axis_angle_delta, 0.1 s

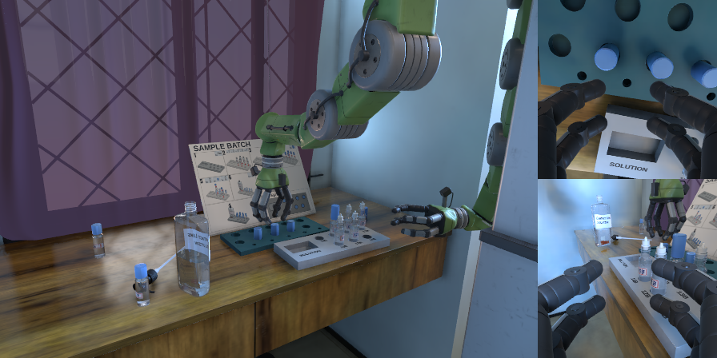R 296 -124 851, 34 94 0, 94 -34 0, 42, tips 18 -29 147, 18 29 147, -18 29 146, -18 -29 147. L 515 158 836, -1 0 -100, 20 -98 0, 38, tips 18 27 147, 18 -27 147, -18 -27 147, -18 27 146. Base. Camera -347 646 1206, 85 -47 -25, -48 -88 1

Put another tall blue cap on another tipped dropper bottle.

right position: 0.0 0.0 0.0; rotation: 0.81 -0.42 0.41 0.1; gripper: 4.2; thumb: 0.0 -0.1 -0.1; index: 0.0 0.0 0.0; middle: 0.0 0.0 0.0; ring: 0.0 -0.1 0.0
left position: 1.2 2.1 -0.9; rotation: 0.06 -0.05 1.00 8.2; gripper: 3.7; thumb: 0.0 0.0 0.0; index: 0.0 0.0 0.0; middle: 0.0 0.0 0.0; ring: 0.0 0.0 0.0
base: 0.0 0.0 0.0
